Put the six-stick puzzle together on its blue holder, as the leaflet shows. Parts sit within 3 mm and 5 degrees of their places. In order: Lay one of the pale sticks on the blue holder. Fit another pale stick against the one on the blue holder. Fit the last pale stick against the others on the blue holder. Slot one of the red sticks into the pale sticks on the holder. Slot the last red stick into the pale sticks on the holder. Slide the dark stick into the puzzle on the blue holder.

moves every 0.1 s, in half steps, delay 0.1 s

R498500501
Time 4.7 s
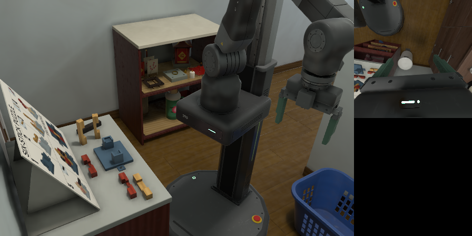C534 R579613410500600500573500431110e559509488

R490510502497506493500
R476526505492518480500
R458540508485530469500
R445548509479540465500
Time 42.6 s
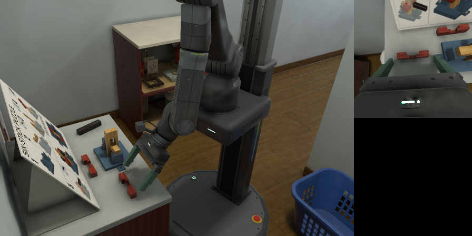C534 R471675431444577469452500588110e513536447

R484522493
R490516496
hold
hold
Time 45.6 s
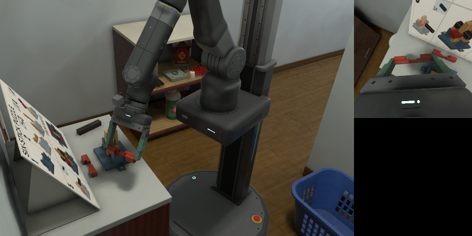C534 R463655438475584451411501546099e507517483

R482468529485456506500
R478474537489454505500
R474486547492452501500
R471496557497448497500
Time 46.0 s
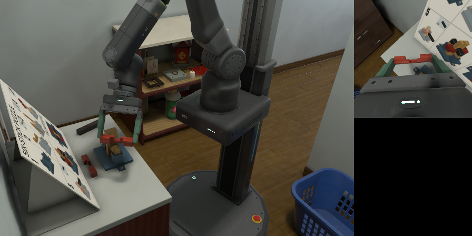C534 R459647444491577437401500514099e502516494

R469504562501448493500
R472510563503448490500
R475514560504452488500
R477512555505458487500
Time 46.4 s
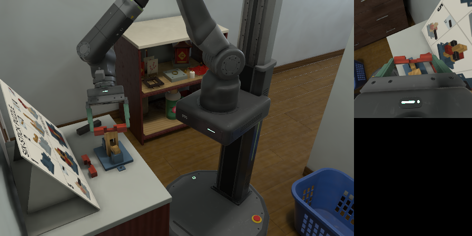C534 R452648458520576439404505474099e488522498

R484510541506468489500
R493506525504480494500
R498502512501490497500
hold
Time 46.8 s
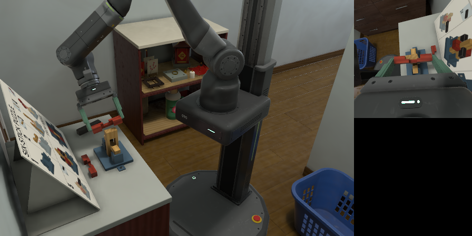C534 R448650467541576449414513451099e478529499

hold
hold
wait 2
R506498498
R505498496
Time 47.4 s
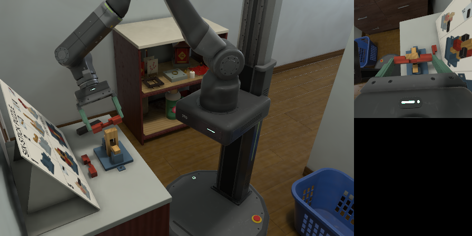C534 R448650468542576450415514450099e478529499

hold
hold
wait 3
R505502502
R509508505
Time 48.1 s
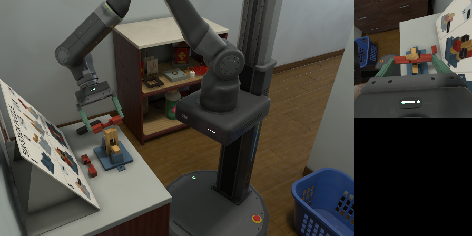C534 R448650467542576450415514450099e478529499

R509508505
R509506505
R508506503
R504508500501500502500
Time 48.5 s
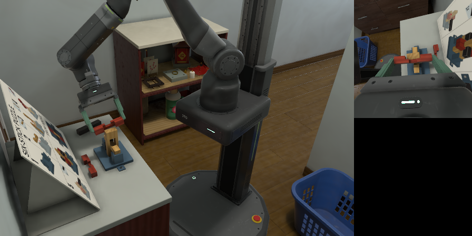C534 R449652468542576450415514450099e477530499

R502508499500500504500
R502508499496500506500
R503508501493500509500
R503510501494500511500
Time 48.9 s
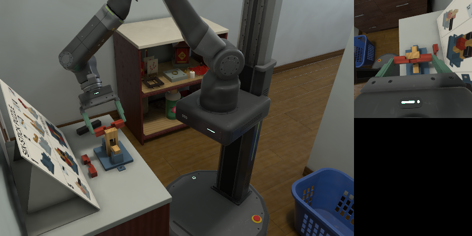C534 R449655468539576448414510450099e477530499

R504514498495500513500
R503520497494500511500
R506528498496500506500
R506534498
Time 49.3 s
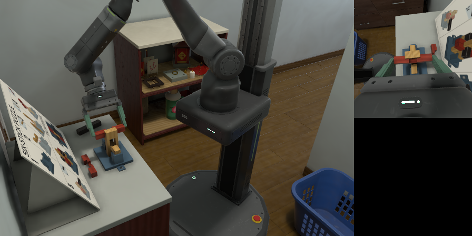C534 R449659468533577445414500449099e476531500

R503528497
R502520499
R503514501
R503512501
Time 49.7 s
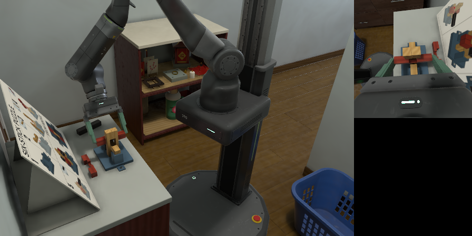C534 R450665467533577445414500449099e472535498

R501510502
R501510502
hold
R503500501
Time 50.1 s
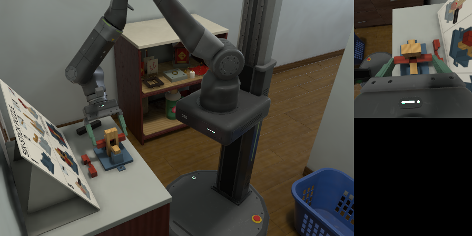C534 R449667468533576444414500449099e470537498

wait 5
R503500501500500500511
hold
hold
hold
hold
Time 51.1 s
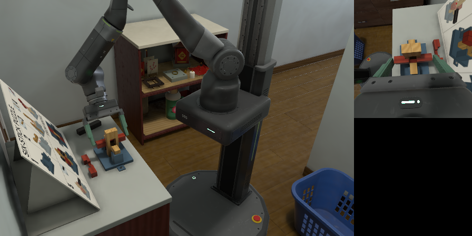C534 R449668468533576444414500449110e470537498

hold
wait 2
R496478510
R490460517501496502500
R486464508507480506500
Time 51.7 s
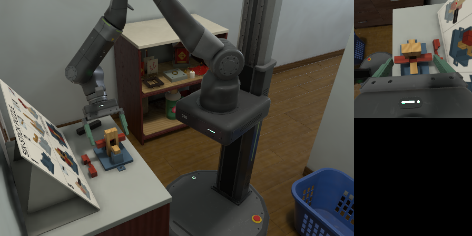C534 R449666469533576444414500449110e470536499

R485480491512462508500
R486492477513452510500
R489498474511450511500
R489500472510448513500
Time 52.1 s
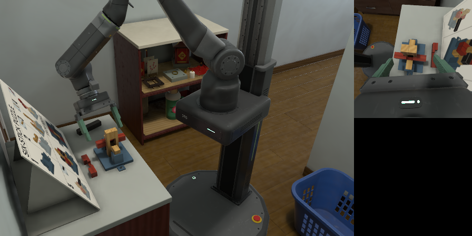C534 R445661468541582459429500429110e473534494

R487502473511448515500
R485504474509450516500
R485504474506450515500
R486508476504450516500
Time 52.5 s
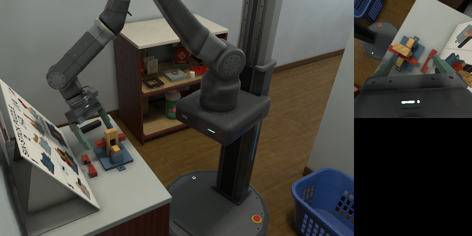C534 R442661462543589483462500407110e475537483

R486514477502450516500
R487520479500450517500
R487522479499450518500
R486526482497450519500
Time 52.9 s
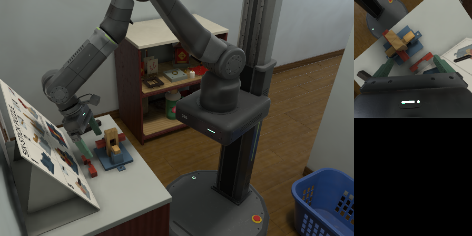C534 R438665456535594500501500400110e477540474

R486528482496450517500
R488526481495454515500
R489522485495460515500
R494516490496470510500
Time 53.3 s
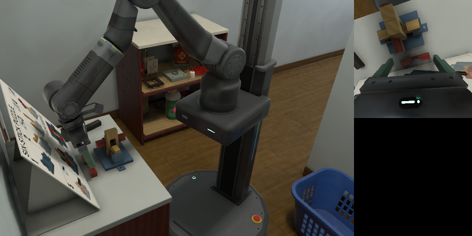C534 R435671452522597508538499407110e478542468

R497510493496482506500
R498504496499492503500
hold
hold
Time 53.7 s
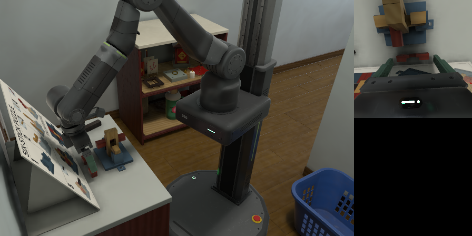C534 R434674450515598509552500415110e479543466

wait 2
R502500504
hold
R501498502
hold
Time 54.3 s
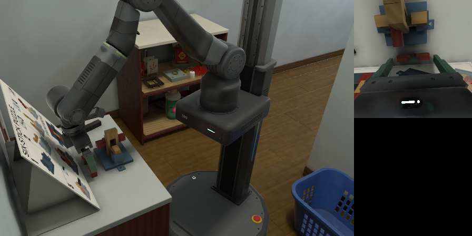C534 R433674451515598509552500415110e479543466

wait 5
R503510503
R505522502
R505528502
R505526502
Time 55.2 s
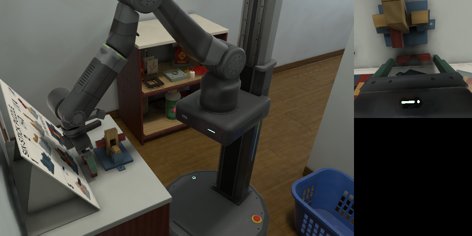C534 R434676451515598509552500415110e478545465

R506522504
R505514502
R504506500
R503502501
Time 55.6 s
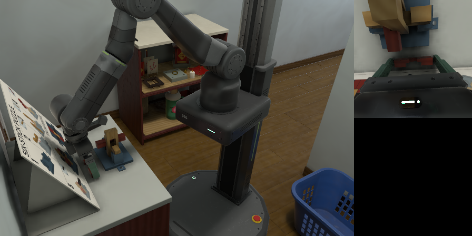C534 R434681451515598509552500415110e476548464

hold
R501498502500500500460
R503498501500500500460
R503498501500500500460
